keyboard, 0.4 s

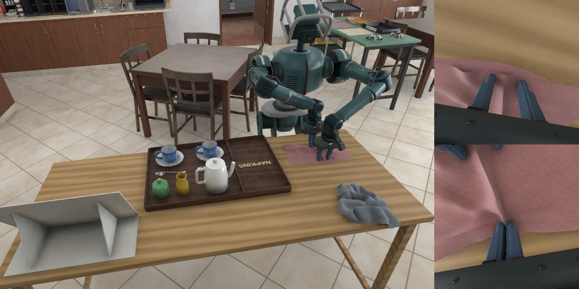R 452 848 1234, 3 99 -12, -99 1 -13, 3. L 476 848 1122, -2 99 12, -99 0 -14, 36. Base. Camera 863, -2 56 83, 100 4 0

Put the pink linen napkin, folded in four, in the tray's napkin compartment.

R> f1 z2 L> r1 z8
